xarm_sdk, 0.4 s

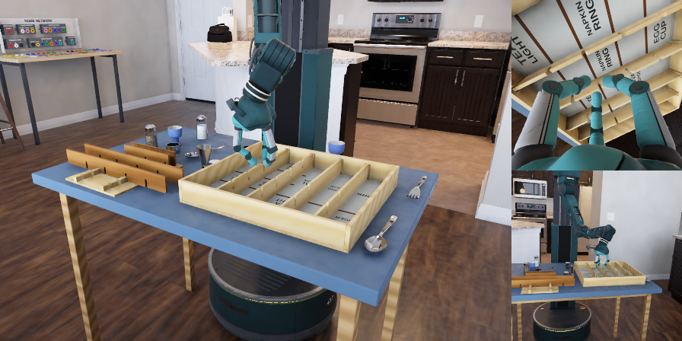R 416 236 96, -23 3 -97, -66 73 18, 23, tips 0 -19 153, 17 10 153, -17 10 152. Base. Camera 1150 768 415, -75 -56 -36, -60 80 1
arm.set_servo_cartesian([415.9, 236.2, 96.1, 169.3, -8.5, -136.3])
arm.set_gripper_position(130)
arm.move_thumb(0.0, -19.4, 152.6)
arm.move_index(16.7, 9.7, 152.5)
arm.move_middle(-17.3, 10.0, 152.4)
base.move(0.0, 0.0, 0.0)

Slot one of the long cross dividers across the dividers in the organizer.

arm.set_servo_cartesian([460.3, 126.3, 93.9, 173.6, -9.3, -157.4])
arm.move_thumb(0.0, -19.5, 153.3)
arm.move_index(16.4, 10.0, 152.5)
arm.move_middle(-17.0, 9.9, 152.6)
